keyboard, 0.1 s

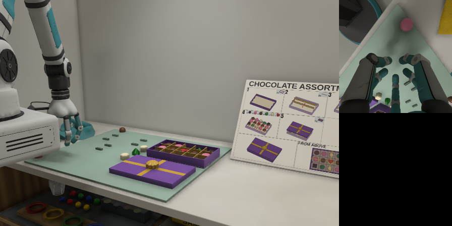R -373 329 1080, 1 100 0, 64 0 77, 38, tips 0 -27 146, 26 -8 147, 16 22 147, -16 22 147, -26 -8 147. Base. Camera 401, 0 21 98, 100 1 0

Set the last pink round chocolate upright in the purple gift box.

> a22 q2 x1
